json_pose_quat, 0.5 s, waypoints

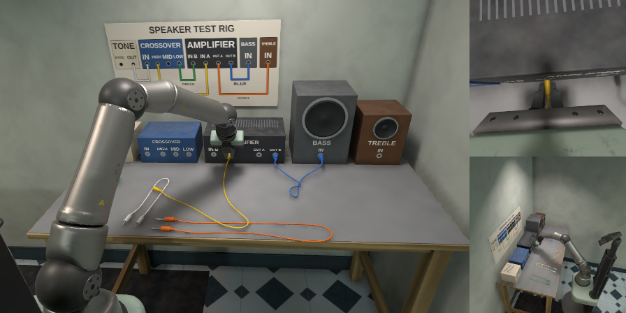R 651 -281 850, 46 -1 -89, -2 -100 0, 11. Base. Camera -379 -357 1431, 87 5 -49, 4 -100 -3
{"arm": {"position": [0.651, -0.281, 0.850], "rotation": [0.001, 0.972, -0.011, 0.235], "gripper": 0.011}, "base": [0.000, 0.000, 0.000]}

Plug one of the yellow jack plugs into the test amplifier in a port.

{"arm": {"position": [0.651, -0.280, 0.850], "rotation": [0.002, 0.971, -0.012, 0.240], "gripper": 0.000}}
